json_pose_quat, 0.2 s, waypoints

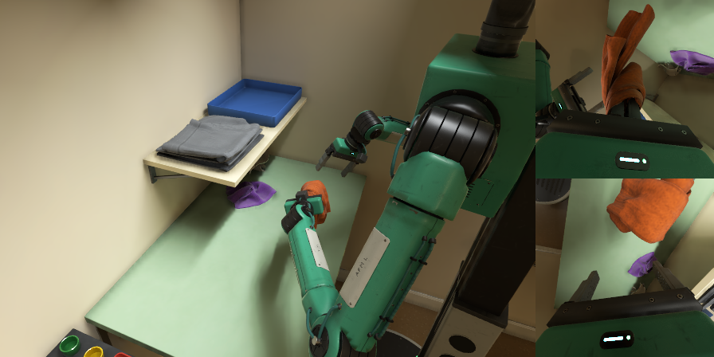R 400 -151 299, 43 11 -89, 63 68 38, 100. L 419 -19 262, 26 -93 -27, 88 35 -33, 4. Base. Camera 63 836 953, 43 -71 -56, -85 -53 2
{"right": {"position": [0.400, -0.151, 0.299], "rotation": [0.185, 0.377, 0.897, 0.137], "gripper": 0.100}, "left": {"position": [0.419, -0.019, 0.262], "rotation": [0.410, 0.361, 0.711, -0.442], "gripper": 0.004}, "base": [0.000, 0.000, 0.000]}

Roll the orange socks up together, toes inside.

{"right": {"position": [0.401, -0.140, 0.300], "rotation": [0.165, 0.426, 0.872, 0.177]}, "left": {"position": [0.420, -0.019, 0.262], "rotation": [0.410, 0.360, 0.712, -0.442]}}
